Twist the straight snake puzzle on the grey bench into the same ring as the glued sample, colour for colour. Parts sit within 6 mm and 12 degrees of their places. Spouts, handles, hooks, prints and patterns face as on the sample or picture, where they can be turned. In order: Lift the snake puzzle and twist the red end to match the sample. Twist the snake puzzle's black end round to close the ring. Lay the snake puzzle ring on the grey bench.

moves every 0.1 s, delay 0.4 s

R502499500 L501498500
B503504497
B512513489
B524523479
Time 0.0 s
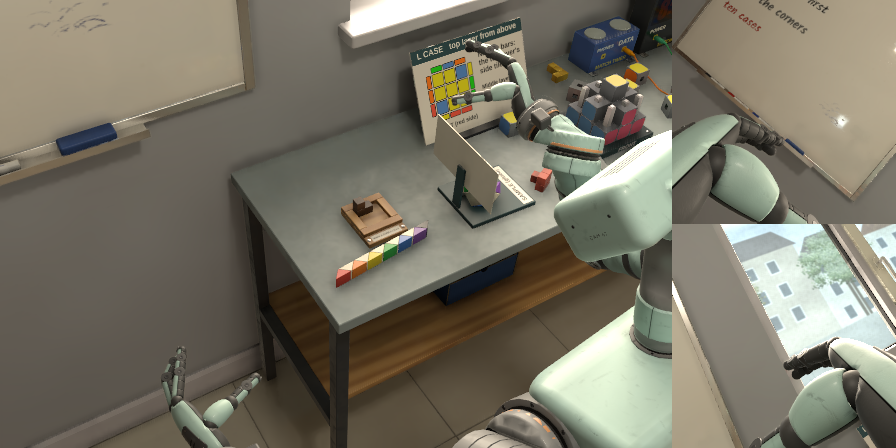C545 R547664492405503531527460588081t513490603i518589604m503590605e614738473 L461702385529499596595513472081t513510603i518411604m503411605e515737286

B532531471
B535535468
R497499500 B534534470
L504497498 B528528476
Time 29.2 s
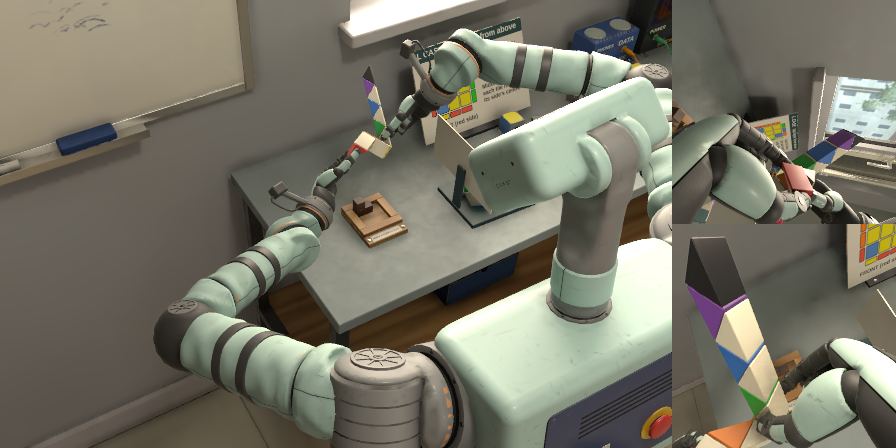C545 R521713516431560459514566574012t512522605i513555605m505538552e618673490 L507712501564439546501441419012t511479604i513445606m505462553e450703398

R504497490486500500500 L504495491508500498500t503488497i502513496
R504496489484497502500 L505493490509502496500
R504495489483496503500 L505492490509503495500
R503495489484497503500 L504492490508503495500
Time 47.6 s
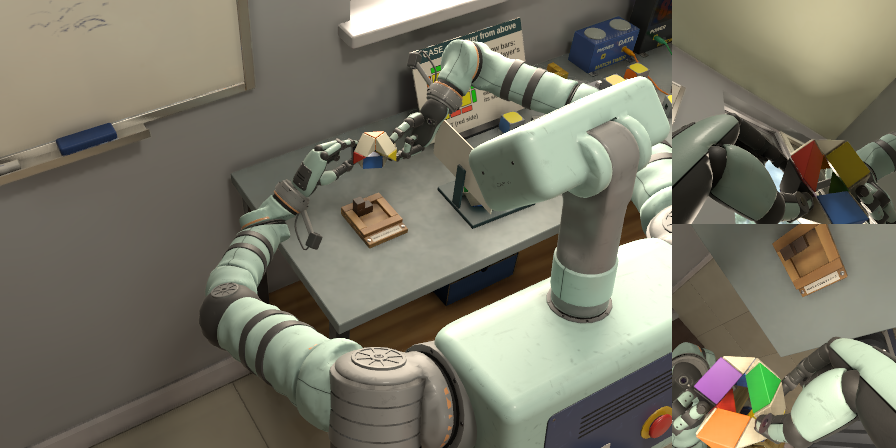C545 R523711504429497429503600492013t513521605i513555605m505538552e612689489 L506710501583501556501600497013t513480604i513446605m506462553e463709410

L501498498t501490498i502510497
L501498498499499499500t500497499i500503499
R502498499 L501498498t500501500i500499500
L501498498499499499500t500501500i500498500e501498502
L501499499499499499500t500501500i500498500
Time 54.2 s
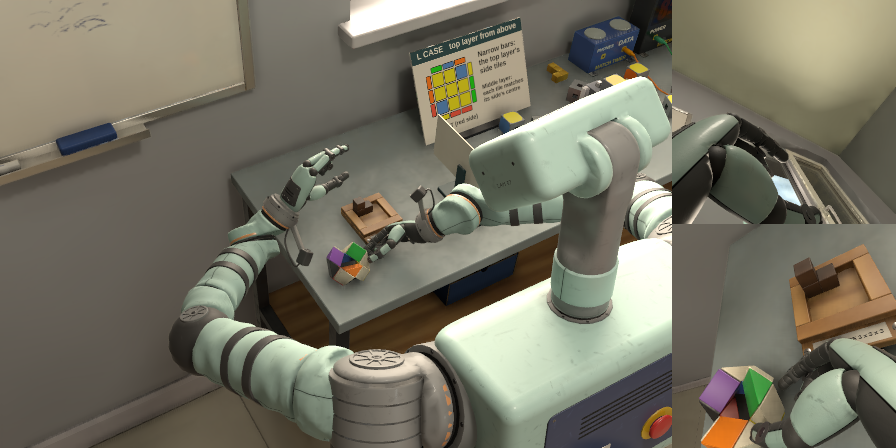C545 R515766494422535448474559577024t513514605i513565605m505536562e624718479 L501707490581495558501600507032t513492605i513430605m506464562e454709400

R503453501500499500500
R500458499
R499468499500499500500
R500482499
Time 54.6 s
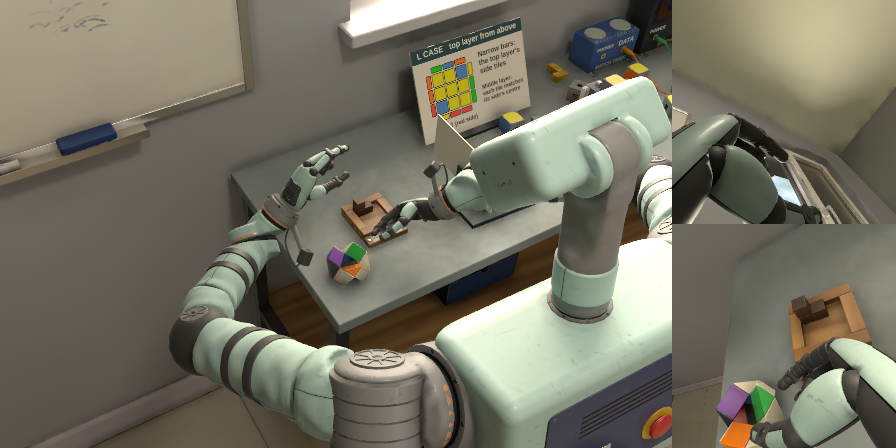C545 R519753496423535447474559577024t513514605i513564605m505536562e629711481 L501707489581495558501600507032t513492605i513430605m506464562e454709400

hold
R500498499
R500498499
hold
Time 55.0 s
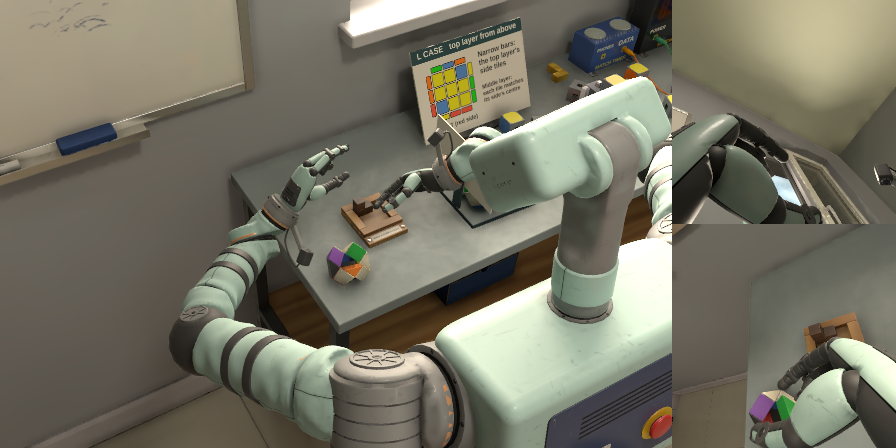C545 R519737497423535446474559576024t513514605i513564605m505536562e632701484 L501707489581495558501600507032t513492605i513430605m506464562e454709400

hold
hold
hold
hold
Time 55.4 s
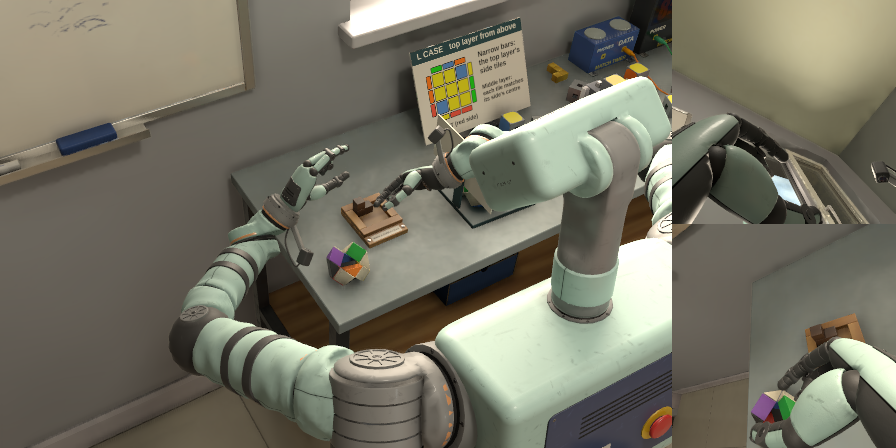C545 R519737497423535446473559576024t513514605i513564605m505536562e632701484 L501707489581495558501600507032t513492605i513430605m506464562e454709400

hold
hold
hold
hold
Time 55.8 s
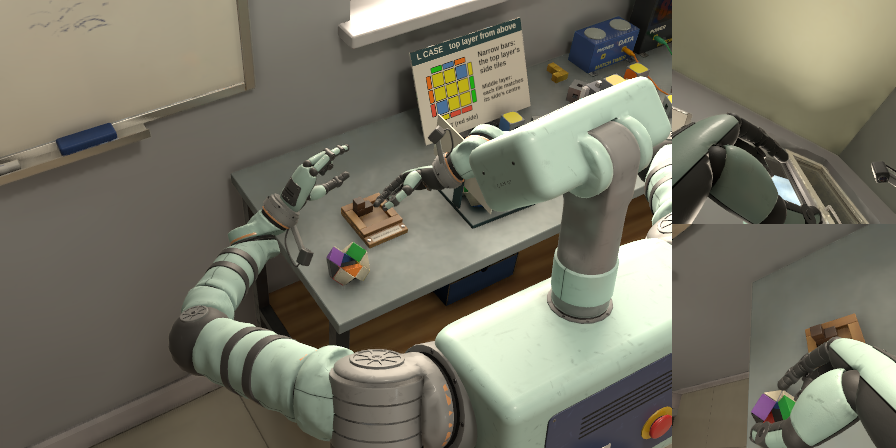C545 R519737497423535446473559576024t513514605i513564605m505536562e632701484 L501707489581495558501600507032t513492605i513430605m506464562e454709400

done
